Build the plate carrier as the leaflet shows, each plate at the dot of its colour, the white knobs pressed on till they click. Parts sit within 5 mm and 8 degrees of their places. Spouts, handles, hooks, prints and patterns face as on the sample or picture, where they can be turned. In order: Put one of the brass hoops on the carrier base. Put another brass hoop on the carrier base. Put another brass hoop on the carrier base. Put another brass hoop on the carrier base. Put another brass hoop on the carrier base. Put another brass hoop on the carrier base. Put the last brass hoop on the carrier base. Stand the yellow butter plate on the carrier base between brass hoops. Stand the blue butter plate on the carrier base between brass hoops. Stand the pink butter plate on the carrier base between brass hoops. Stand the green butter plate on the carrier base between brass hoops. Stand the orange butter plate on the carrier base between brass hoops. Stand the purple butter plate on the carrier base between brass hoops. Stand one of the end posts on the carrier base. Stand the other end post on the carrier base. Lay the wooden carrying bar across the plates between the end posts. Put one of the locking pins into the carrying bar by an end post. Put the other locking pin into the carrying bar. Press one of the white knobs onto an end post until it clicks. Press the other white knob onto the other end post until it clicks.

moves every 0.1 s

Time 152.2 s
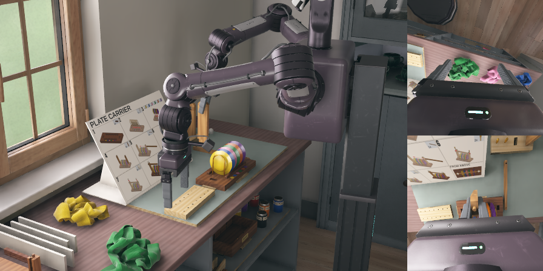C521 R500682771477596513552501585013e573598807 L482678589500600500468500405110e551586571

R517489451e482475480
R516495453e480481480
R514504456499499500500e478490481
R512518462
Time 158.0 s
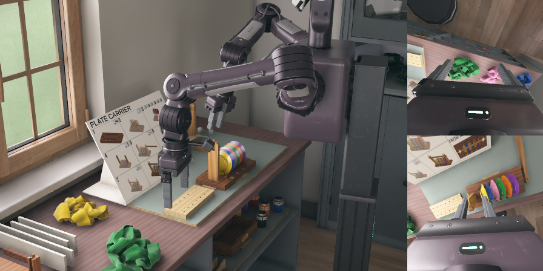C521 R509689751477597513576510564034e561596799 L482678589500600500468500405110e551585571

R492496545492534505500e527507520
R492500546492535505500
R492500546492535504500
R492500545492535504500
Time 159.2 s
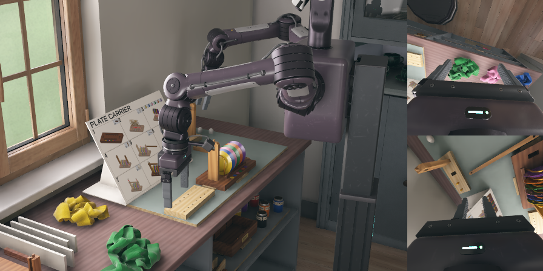C521 R497689812478597514551523417034e584608813 L482678589500600500468500405110e551585571

R492499545492535505500e495502499
R492500545492535505500
R492499545493535505500
R492499544493535505500
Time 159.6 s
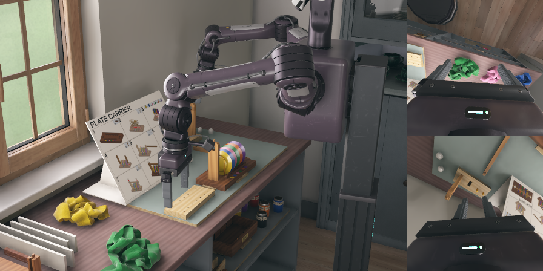C521 R494689833478597514498514401034e582610813 L482678589500600500468500405110e551585571

R492500544493534505500
R492505541493532505500
R494509536494529504500
R496512528496522503500
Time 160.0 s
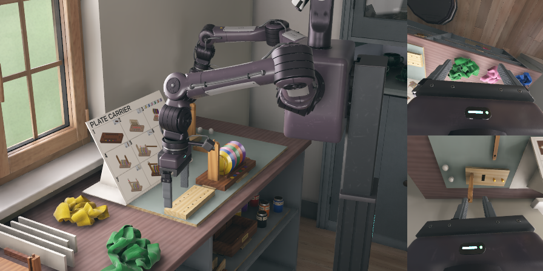C521 R490692850479597514452502412034e573614811 L482678589500600500468500405110e551585571

R498513519498514503500
R499508509499507502500
R501501502
hold
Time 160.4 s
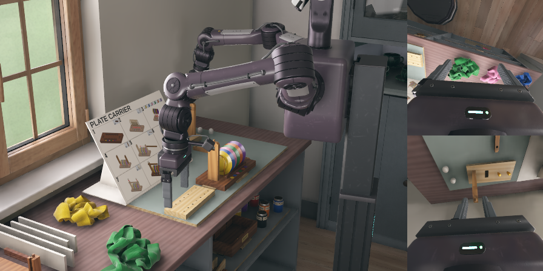C521 R489695854478596514444500417034e570616809 L482678589500600500468500405110e551585571

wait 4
R501500499
hold
R501499499
hold
hold
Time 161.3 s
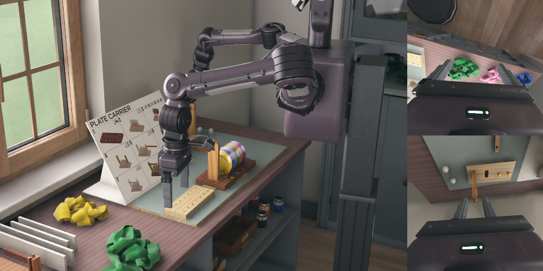C521 R489695854478596515444500417034e570616809 L482678589500600500468500405110e551585571

hold
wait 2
R501504500
R499509501
R498514502500500499500
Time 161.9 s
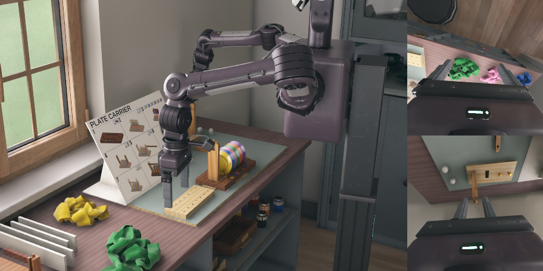C521 R489698854478597515444500417034e569617809 L482678589500600500468500405110e551585571

R497518502
R496520502
R496520502
R498517501
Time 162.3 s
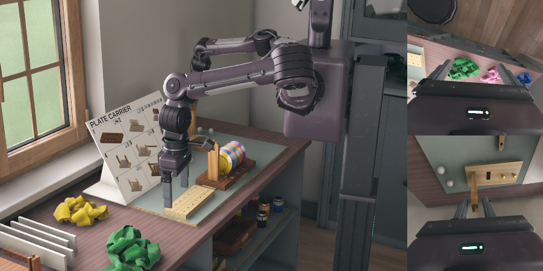C521 R486707855479597514444500417034e563622806 L482678589500600500468500405110e551585571

R499513501
R500506501
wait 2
R502499499500500500473
hold
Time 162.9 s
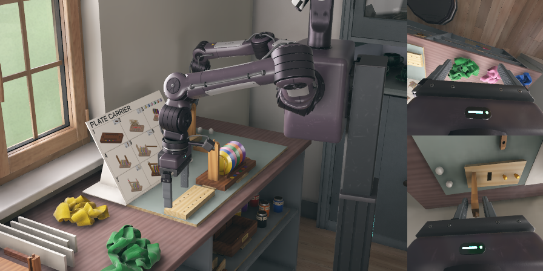C521 R486710856479597515444500417034e560625804 L482678589500600500468500405110e551585571

hold
hold
hold
hold
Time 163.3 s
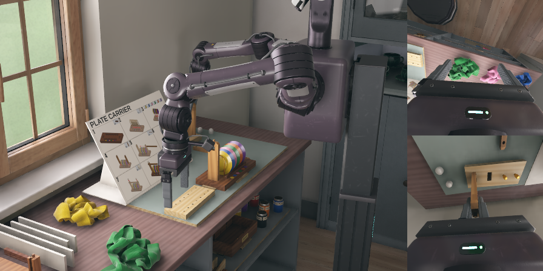C521 R486710856479597515444501417013e560625804 L482678589500600500468500405110e551585571

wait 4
R502499498
hold
hold
hold
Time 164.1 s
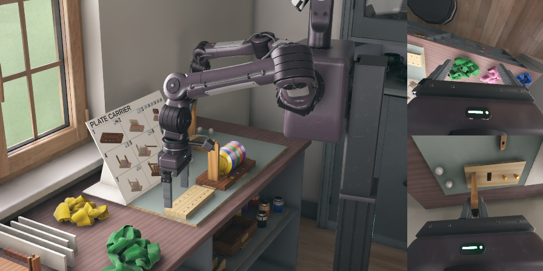C521 R486710856479597515444500417013e561625804 L482678589500600500468500405110e551585571

R502493499
R502487499e499491499
R503482499
R504480498
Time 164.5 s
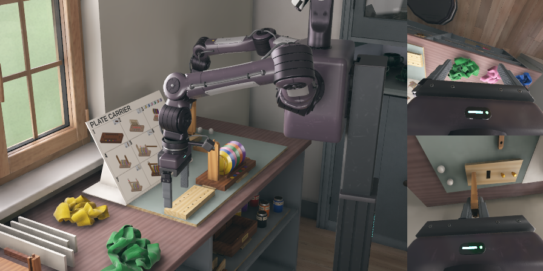C521 R486704856479597515444500417013e562621805 L482678589500600500468500405110e551585571

R508481492
R513485484
R521490474500499500500
R527495465
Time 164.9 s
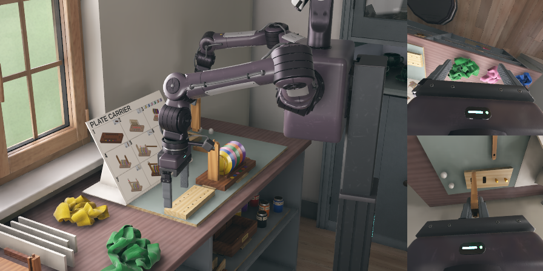C521 R493699847479597515445501417013e574617811 L482678589500600500468500405110e551585571

R531498460499499500500
R532499457
R532500456499498500500e534501507
R532501456e528499504
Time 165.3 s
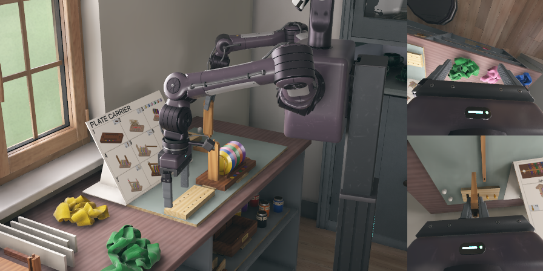C521 R506698828478597514446500416013e592617816 L482678589500600500468500405110e551585571

R532501456500499499500
R532501457500499499500
R532500457
R533501457499499500500
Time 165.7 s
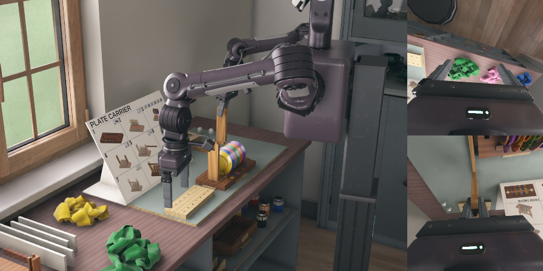C521 R520699808478597514447501415013e604619817 L482678589500600500468500405110e551586571

R533500457499498500500
R531500458
R528503462500499499500
R524505469500499499500
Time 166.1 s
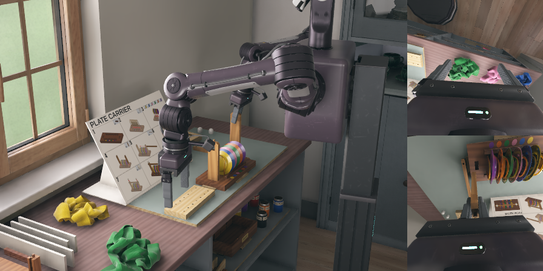C521 R533700791478597514449501414013e610620816 L482678589500600500468500405110e551586571

R517508479
R510511488
R505511494
R502509499
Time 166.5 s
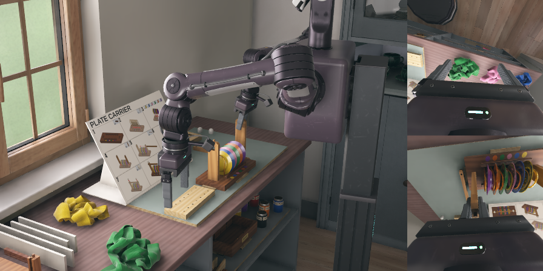C521 R536704786479597513449500414013e611621816 L482678589500600500468500405110e551586571

hold
hold
R501499500
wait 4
R500500501
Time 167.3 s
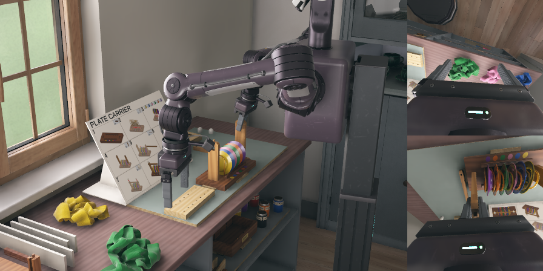C521 R536705786479597513449500414013e611622816 L482678589500600500468500405110e551586571

hold
hold
R501499500
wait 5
R500500501500499500500
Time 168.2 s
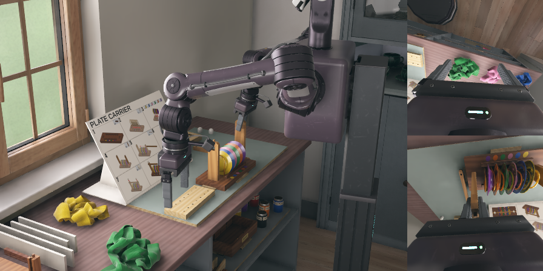C521 R536705786479597513449500414013e610622816 L482678589500600500468500405110e551586571

R499501502
hold
R501501501
R501502501
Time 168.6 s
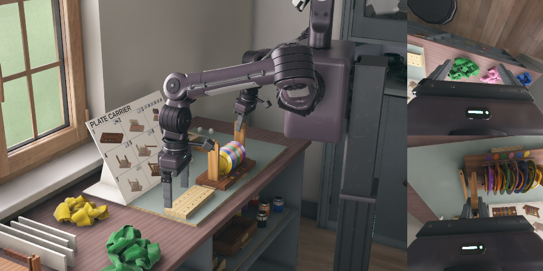C521 R535706787479597513450501413013e610622816 L482678589500600500468500405110e551586571

R500502501
R501501499
R502502498
R502505499
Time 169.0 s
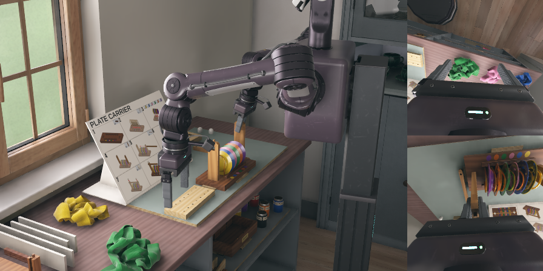C521 R535707787479597513450501414013e610622816 L482678589500600500468500405110e551586571

R502507500
R502511500
R501514501
R501515501
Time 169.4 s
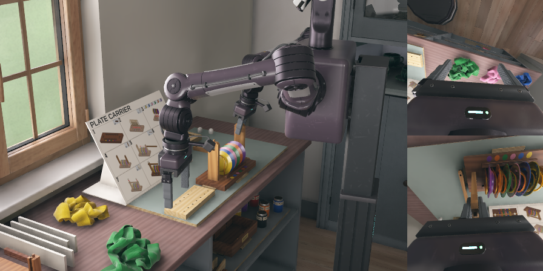C521 R535709787479597514450501413013e609622817 L482678589500600500468500405110e551586571

R501515501
R501512501
hold
hold
R502512502
